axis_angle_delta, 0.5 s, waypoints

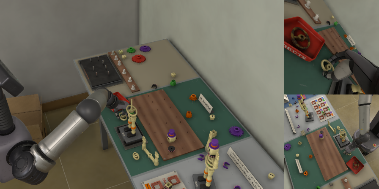R 575 55 11, 0 0 -100, 99 -17 0, 29, tips 13 19 104, 20 61 105, 5 61 105, -8 34 51. Base. Camera -61 -1037 1245, 43 62 -66, 83 -56 1

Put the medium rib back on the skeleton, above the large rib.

position: -0.1 -0.7 11.8; rotation: 0.05 -0.04 -1.00 0.5; gripper: 1.5; thumb: 0.1 1.2 -0.3; index: -0.1 -0.6 -0.1; middle: 0.0 -0.7 -0.2; ring: 0.0 0.0 -0.2
base: 0.0 0.0 0.0
